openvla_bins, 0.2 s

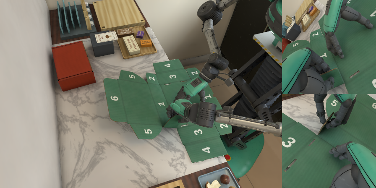R 221 55 928, 2 76 65, -93 25 -26, 96, tips 15 -13 122, 21 106 124, 4 106 125, -12 107 122, -28 104 102. L 152 99 831, -15 62 77, 23 78 -59, 3, tips 14 -42 121, 16 -60 125, 3 -59 124, -12 -61 121, -28 -60 109. Base. Camera 779, 0 -62 -79

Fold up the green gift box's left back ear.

128 128 128 128 128 128 255 128 130 128 128 128 128 128 128 128 128 128 128 128 128 128 128 128 128 128 128 128 7 128 128 128 128 128 128 128 128 128 128 128 128 128 128 128 128 128 128
